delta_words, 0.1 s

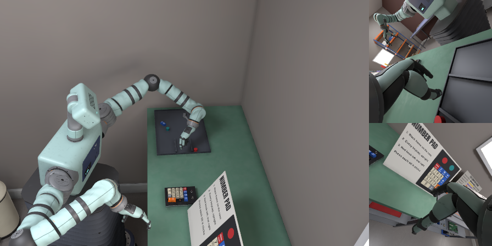R -150 1107 751, 0 100 0, 98 0 -21, 81, tips 13 -10 103, 18 89 104, 3 90 105. L 33 1272 1353, -5 99 -12, 51 13 85, 22, tips 12 -16 104, 13 -63 105, 6 -37 62. Camera 1331, 2 63 77, 100 -3 0

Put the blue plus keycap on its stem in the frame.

R right 0 tipaway 0t500500500 L left 17 down 1 away 58 tipaway 1 cw 5 close 1t500500500m500500500
